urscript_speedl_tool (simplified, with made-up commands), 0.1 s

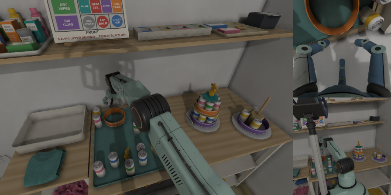R -222 589 701, -22 89 40, -82 -39 42, 72, tips 0 -44 146, 38 22 146, -38 22 146. Base. Camera 730, 0 62 78, 100 0 0

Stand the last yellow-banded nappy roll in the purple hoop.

speedl(in_tool([0.000, 0.000, 0.000, 0.00, 0.00, 0.00]), a=5)
rq_move(125)
set_thumb([0.000, 0.000, 0.000])
set_index([0.000, 0.000, 0.000])
set_middle([0.000, 0.000, 0.000])
set_base([0.021, 0.157, -0.01])
